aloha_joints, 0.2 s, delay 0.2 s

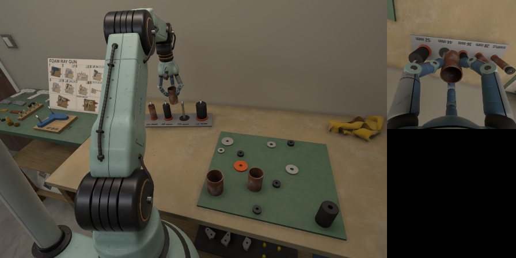R joints -14 40 65 -2 69 -62, 596 146 190, 0 -1 -100, 22 98 -1, 34, tips 0 -25 146, 22 13 146, -21 12 146. Torso joints 300. Base. Camera -204 -253 664, 73 29 -62, 30 -95 -9
[-0.245, 0.697, 1.141, -0.038, 1.205, -1.090, 0.24, 0.000, -0.025, 0.146, 0.022, 0.013, 0.146, -0.021, 0.012, 0.146, 0.300, 0.000, 0.000, 0.000]

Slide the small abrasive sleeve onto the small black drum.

[-0.319, 0.841, 0.866, -0.040, 1.333, -1.022, 0.13, 0.000, -0.010, 0.140, 0.004, 0.001, 0.137, -0.004, 0.002, 0.137, 0.300, 0.000, 0.000, 0.000]
